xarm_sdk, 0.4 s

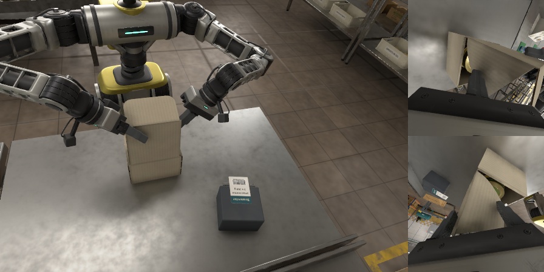R 454 -103 198, 6 64 -77, -81 -42 -41, 90. L 436 40 174, -6 -64 -76, -8 -76 64, 0. Base. Camera 940 -164 745, -57 34 -75, 39 91 12
right.set_servo_cartesian([453.7, -102.9, 197.8, -151.6, 29.2, -47.9])
right.set_gripper_position(696)
left.set_servo_cartesian([435.6, 40.2, 174.0, 139.9, -0.1, -5.8])
left.set_gripper_position(0)
base.move(0.0, 0.0, 0.0)

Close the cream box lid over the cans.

right.set_servo_cartesian([418.7, -97.8, 171.1, -151.6, 29.3, -47.9])
right.set_gripper_position(695)
left.set_servo_cartesian([410.7, 42.2, 148.0, 139.9, -0.1, -5.8])
base.move(-0.1, 0.0, 0.0)
